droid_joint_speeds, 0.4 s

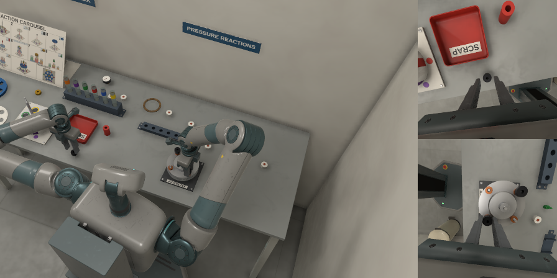R joints 140 9 -135 127 -55 41 168, 430 -53 112, 0 -1 -100, 100 5 0, 27. L joints 106 103 -100 140 92 -96 42, 297 486 55, 0 0 -100, 8 -100 0, 40. Torso joints 585. Base. Camera -333 -439 1623, 52 21 -83, 46 -89 6

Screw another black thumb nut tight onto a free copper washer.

[-0.31, 0.27, 0.39, 0.01, -0.39, 0.42, -1.78, 0.67, 0.00, 0.00, 0.00, 0.00, 0.00, 0.00, 0.00, 0.69, 0.000, 0.000, 0.000, 0.000]
